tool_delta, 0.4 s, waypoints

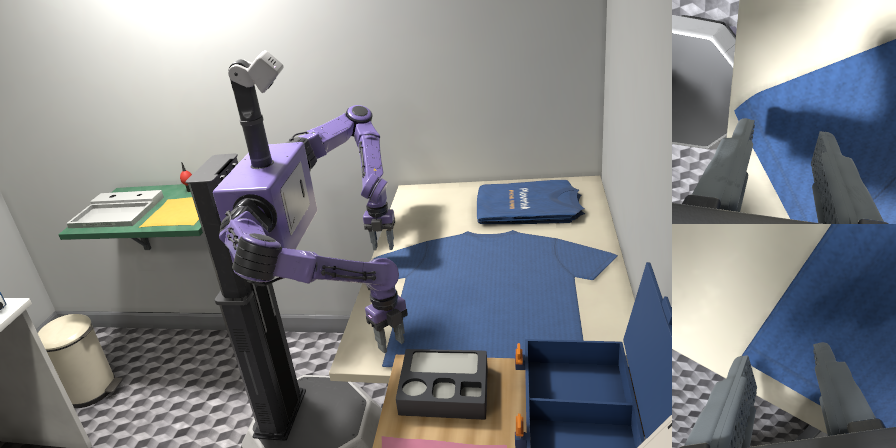R -28 1013 1275, -1 100 0, 86 0 51, 44. L -14 1013 1782, 0 100 0, 97 0 -25, 44. Base. Camera 1068, -8 45 89, 99 17 0

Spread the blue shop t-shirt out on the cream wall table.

R497504541499499500500 L499502541500499499500 B500500500
